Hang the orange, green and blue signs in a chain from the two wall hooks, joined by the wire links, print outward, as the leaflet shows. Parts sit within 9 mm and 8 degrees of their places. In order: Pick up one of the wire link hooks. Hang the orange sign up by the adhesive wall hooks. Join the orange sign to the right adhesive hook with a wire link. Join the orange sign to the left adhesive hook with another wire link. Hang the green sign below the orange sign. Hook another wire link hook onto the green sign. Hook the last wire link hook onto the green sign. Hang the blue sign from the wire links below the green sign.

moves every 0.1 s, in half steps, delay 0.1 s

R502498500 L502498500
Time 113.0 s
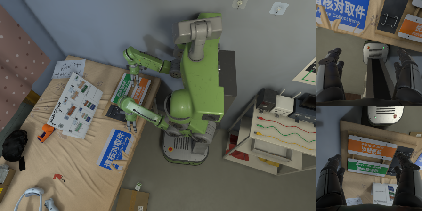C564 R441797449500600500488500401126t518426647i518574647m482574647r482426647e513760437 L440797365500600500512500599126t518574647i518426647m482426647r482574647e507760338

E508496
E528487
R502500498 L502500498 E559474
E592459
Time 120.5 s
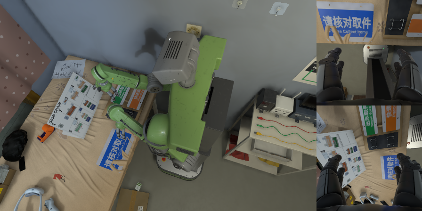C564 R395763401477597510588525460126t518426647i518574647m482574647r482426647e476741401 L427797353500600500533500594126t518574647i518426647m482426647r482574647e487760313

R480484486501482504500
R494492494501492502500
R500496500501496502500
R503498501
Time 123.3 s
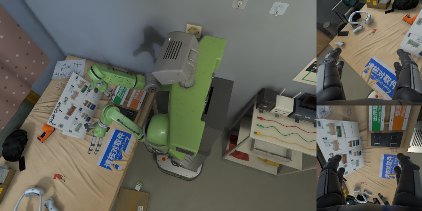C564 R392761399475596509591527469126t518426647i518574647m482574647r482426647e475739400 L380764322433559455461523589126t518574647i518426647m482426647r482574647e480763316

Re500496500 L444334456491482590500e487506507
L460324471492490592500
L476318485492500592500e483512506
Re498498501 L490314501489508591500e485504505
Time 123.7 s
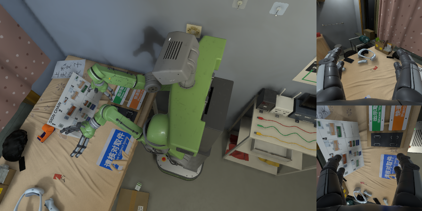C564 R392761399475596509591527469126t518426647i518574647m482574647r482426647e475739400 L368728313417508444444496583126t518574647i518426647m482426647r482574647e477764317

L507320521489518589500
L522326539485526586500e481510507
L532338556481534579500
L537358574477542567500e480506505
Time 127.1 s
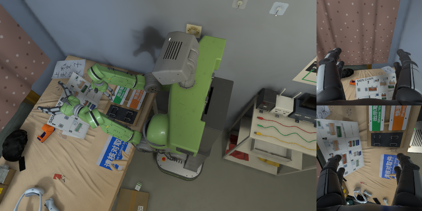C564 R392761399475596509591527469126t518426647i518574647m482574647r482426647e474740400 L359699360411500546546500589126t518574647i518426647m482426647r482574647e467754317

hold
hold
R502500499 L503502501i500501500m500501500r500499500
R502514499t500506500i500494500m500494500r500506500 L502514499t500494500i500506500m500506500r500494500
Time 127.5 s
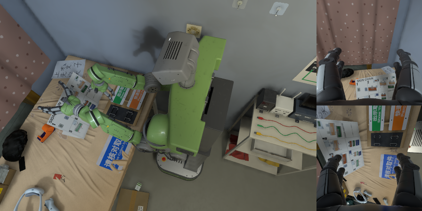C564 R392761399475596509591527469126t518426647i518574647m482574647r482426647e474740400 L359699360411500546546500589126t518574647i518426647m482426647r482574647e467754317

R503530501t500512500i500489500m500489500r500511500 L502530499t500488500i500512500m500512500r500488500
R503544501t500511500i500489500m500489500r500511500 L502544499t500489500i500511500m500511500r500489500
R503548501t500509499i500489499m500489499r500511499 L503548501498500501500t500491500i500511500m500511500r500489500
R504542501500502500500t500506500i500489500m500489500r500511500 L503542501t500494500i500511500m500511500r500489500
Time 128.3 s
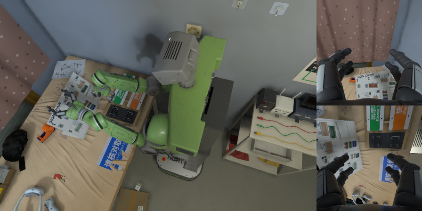C564 R392773399475596509591526468084t518446647i518546646m482546646r482454646e476749400 L359712360411500546546500589084t518554647i518453646m482453646r482547646e472760316

Rt500509500i500488487m500488487r500512487 Lt500491500i500512488m500512488r500488488
Rt500509497i500488486m500488486r500512486 Lt500491498i500512487m500512487r500488487
Rt500509494i500489491m500489491r500511491 L503498501t500491494i500511490m500511490r500489490
Rt500509491i500489496m500489496r500511496 Lt500491490i500510495m500510495r500490495
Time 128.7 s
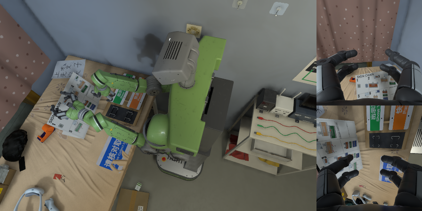C564 R392773399475596509591527468056t518458644i518531632m482531632r482469632e476749400 L359712360411500546546500589056t518542644i518469632m482469632r482531632e472760316

Rt500511488i500490499m500490499r500510499 Lt500490487i500509498m500509498r500491498
Rt500511489i500488499m500488499r500512499 Lt500489490i500512500m500512500r500488500
Rt500509493i500489499m500489499r500511499 Lt500491494i500512500m500512500r500488500
Rt500506498i500495500m500495500r500505500 Lt500493498i500505500m500505500r500495500
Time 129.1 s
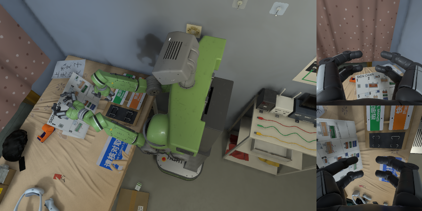C564 R392773399475596509591526468030t518472631i518518631m482518631r482482631e476749400 L359712360411500546546500589031t518529631i518482631m482482631r482518631e472760316

Rt500505500i500495500m500495500r500505500 Lt500493500i500505500m500505500r500495500
Rt500504500 Lt500490500
Rt500508500i500498500m500498500r500502500 Lt500496499i500502499m500502499r500498499
Rt500507500 Lt500495497i500509495m500509495r500491495
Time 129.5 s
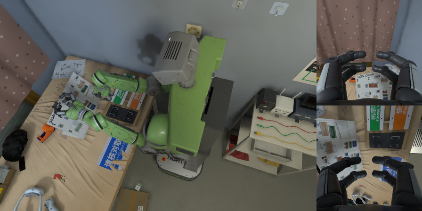C564 R392773399475596509591526468019t518478631i518513631m482513631r482487631e476749400 L359712360411500546546500589017t518519631i518486631m482486631r482514631e472760316

Rt500507500 Lt500498500i500501500m500501500r500499500
Rt500506500 Lt500495501i500499501m500499501r500501501
Rt500502498i500496498m500496498r500504498 Lt500499501i500499501m500499501r500501501
Rt500502500i500499500m500499500r500501500 Lt500494497i500507496m500507496r500493496
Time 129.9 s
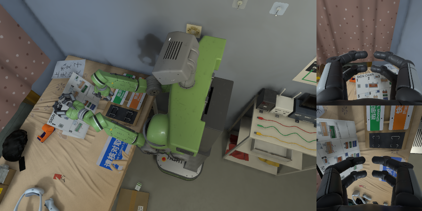C564 R392773399475596509591526468011t518486630i518513630m482513630r482487630e476749400 L359712360411500546546500589011t518515630i518488630m482488630r482512630e472760316

Ri500501500m500501500r500499500 Lt500498500i500499501m500499501r500501501
Ri500502501m500502501r500498501
hold
hold
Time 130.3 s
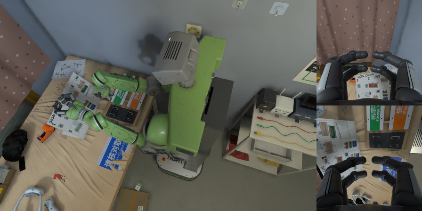C564 R392773399475596509591526468010t518487631i518513630m482513630r482487630e476749400 L359712360411500546546500589009t518513630i518488631m482488631r482512631e472760316

R508514497502488499500 L505506496506506492500i500499500m500499500e493500498
R515532495503472497500e506508500 L506516492510514482500e483504495
R525552491504458494500e525526504 L507526485513524470500
R528564490506446494500 L510532480517530462500
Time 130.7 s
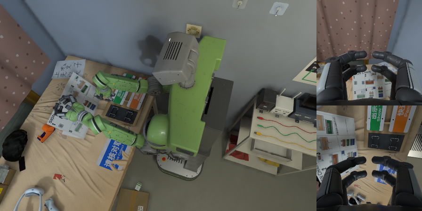C564 R395780398476597507596525485010t518487631i518513631m482513631r482487631e479752400 L360715359417508555554489584010t518513630i518487631m482487631r482513631e470760314

R532574489507440491500 L511538477519534457500
R534576488509436490500 L511540477520536455500
R534578488509436490500 L511542477521536452500
R534578488507436491500 L511542477520536453500
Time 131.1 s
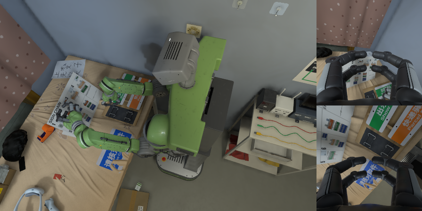C564 R401796395481598503594518531010t518487631i518513631m482513631r482487631e486758401 L362725355438521575564458565010t518513630i518487631m482487631r482513631e465755310

R534578488507436491500 L510540480519534457500
R534578488507436491500 L509534482517530462500
R534578488507436491500 L506526487512522473500
R534576488507438491500 L506514492509514482500
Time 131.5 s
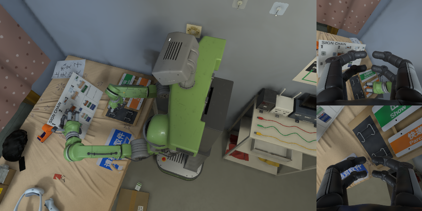C564 R408813392487599501570509571010t518487631i518513631m482513631r482487631e492764401 L364732351461525589561435545010t518513630i518487631m482487631r482513631e457750306

R532570489507442491500 L505508496
R528562490508448493500 L504502501501502497500
R521546493505460496500 Le473540495
R515530495503474497500 Le473540497
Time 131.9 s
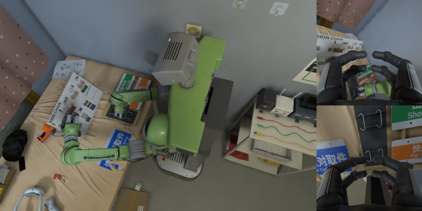C564 R413826390492600502539501592010t518487631i518513631m482513631r482487631e495767400 L364733350465524590560432542010t518513630i518487631m482487631r482513631e456750305

R510516499501488497500 L503498501e473540497
R504504501500496500500
hold
hold
hold
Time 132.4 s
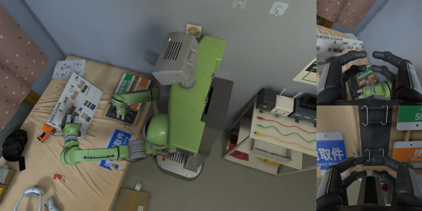C564 R414828390493600502534500594010t518487631i518513631m482513631r482487631e495767400 L364733350465525590560432542010t518513630i518487631m482487631r482513631e456750305

R497520503499500498500
R491544505499500496500
R487562507498502494500
R486566507498502494500
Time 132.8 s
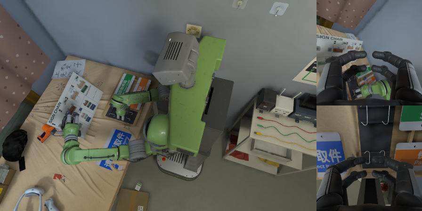C564 R413836390496600502534500594010t518487631i518513631m482513631r482487631e492769400 L364733350465525590560432542010t518513630i518487631m482487631r482513631e456750305

R489556506
R495540504497500499500
R501526502
R503520501
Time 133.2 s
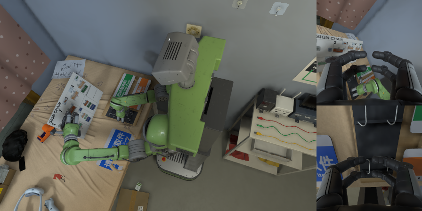C564 R411846391498600500534500594010t518487631i518513631m482513631r482487631e488771400 L364733350465525590560432542010t518513630i518487631m482487631r482513631e456750305

R503520501500500500500
R501520502
R501520502
R501518502
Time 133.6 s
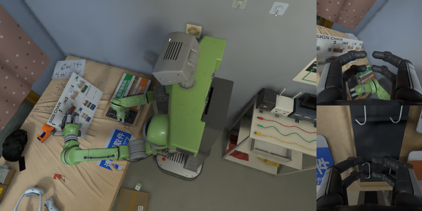C564 R411850391499600500534500594010t518487631i518513631m482513631r482487631e487772400 L364733350465525590560432542010t518513630i518487631m482487631r482513631e456750305

R502510499
hold
hold
hold
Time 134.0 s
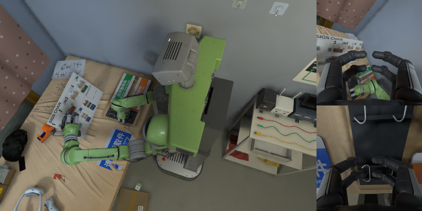C564 R411852391498600500534500594010t518487631i518513631m482513631r482487631e487773400 L364733350465525590560432542010t518513630i518487631m482487631r482513631e456750306

Rt500503500i500497500m500497500r500503500
Rt500506500i500495500m500495500r500505500
Ri500495500m500495500r500505500
Rt500504500i500495500m500495500r500505500
Rt500504500i500495500m500495500r500505500
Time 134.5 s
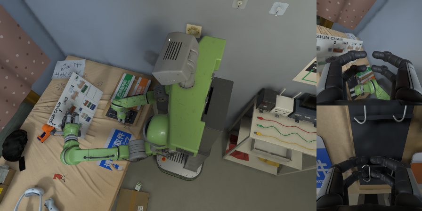C564 R411852391498600500534500594001t518492631i518509631m482509631r482491631e487773400 L364733350465525590560432542010t518513630i518487631m482487631r482513631e456750305

Rt500500499i500499499m500499499r500501499
Rt500501498i500497497m500496497r500504497
Rt500500498i500498498m500498498r500502498
R501498502t500502498i500496497m500495497r500505497
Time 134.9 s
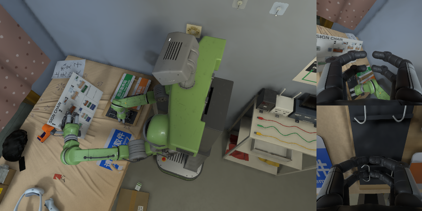C564 R411852391498600500534500594000t518493630i518507630m482507630r482493630e487773400 L364733350465525590560432542010t518513630i518487631m482487631r482513631e456750305

R501488502t500500499i500499499m500499499r500501499
R503478501
R503472501
R503466501t500501500i500498500m500499500r500501500
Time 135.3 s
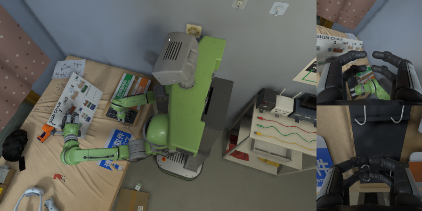C564 R411849391498600500534500594000t518493629i518506629m482506629r482494629e487772400 L364733350465525590560432542010t518513630i518487631m482487631r482513631e456750305

R503454501t500503500i500496499m500497499r500503499
R498438501500504500500t500503499 L504498501499502498500
R491420503499514503500t500501500i500499500m500500499r500500499 L504504499502504493500
R479408505497524503500i500499499 L505510496505508490500e481502494
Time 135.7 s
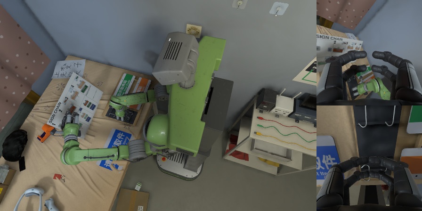C564 R410838391498600500536501593000t518493630i518506630m482506629r482494629e488769401 L364733350466525591560431541010t518513630i518487631m482487631r482513631e455749305

R471410508495530504500 L506518492509514482500e471506489
R467418509493536505500t500501499i500498499 L505524490511520477500e462506488
R465424510494538506500 L504528488512522473500e459502487
R465426510494536506500 L507528489512522473500e459498487
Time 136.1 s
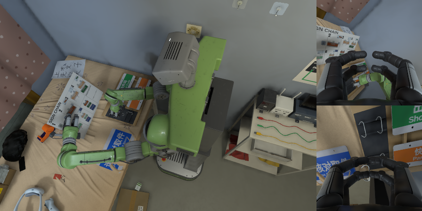C564 R404820393493600497557506582000t518493630i518506630m482506629r482494629e484763401 L365738349480522595553421530010t518513630i518487631m482487631r482513631e448750303

R465424510494536506500 L509528490512522473500e464490489
R469426509494536506500 L513532493514522472500
R469426509494538506500 L516538503514522472500
R467426509494538506500 L522548515512522473500
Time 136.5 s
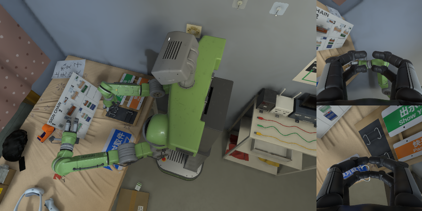C564 R396805394488599495576513564000t518493630i518506630m482506629r482494629e479757402 L367744347499515599539409514010t518513630i518487631m482487631r482513631e442749301

R465424510494536506500 L531558540509518478500
R468428511494536506500 L538566561507514483500
R468426511494536506500m500501500r500499500 L545566573505510490500
R469426509494536506500 L546560577502504495500
